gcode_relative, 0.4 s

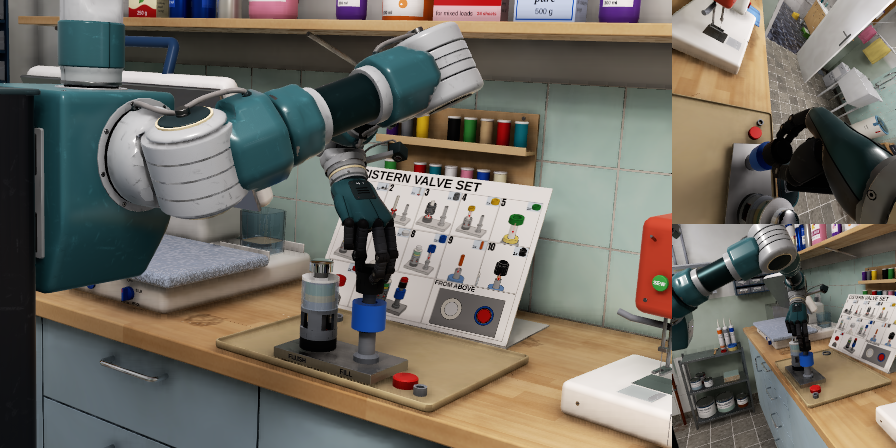R 488 -105 165, 1 -1 -100, -46 -89 0, 37, tips 11 19 124, 25 71 125, 6 72 125, -10 43 56, -22 42 51. Base. Camera -618 -881 469, 78 60 -17, 61 -79 4

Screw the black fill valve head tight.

G91 G1 X-1.6 Y-8.4 Z35.1 A0.4 B0.0 C4.2 S50.7
M100 (thumb) 1.2 -8.8 0.2
M100 (index) -0.3 9.1 0.1
M100 (middle) 0.1 9.0 0.2
M100 (ring) -0.7 -0.5 1.7
M100 (little) -0.4 -1.0 1.1
